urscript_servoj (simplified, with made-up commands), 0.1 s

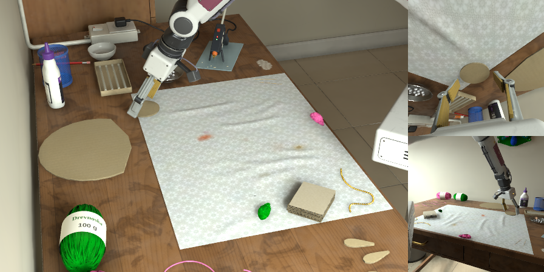R joints -15 58 77 -9 17 13, 745 187 22, 46 8 -88, -17 98 0, 92. Camera -101 1271 805, 44 -71 -55, -86 -51 -2
servoj([-0.2693, 1.0205, 1.3414, -0.1556, 0.2961, 0.2324])
rq_move(91)

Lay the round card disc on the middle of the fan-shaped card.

servoj([-0.2692, 1.0223, 1.3408, -0.1555, 0.2951, 0.2325])
rq_move(120)
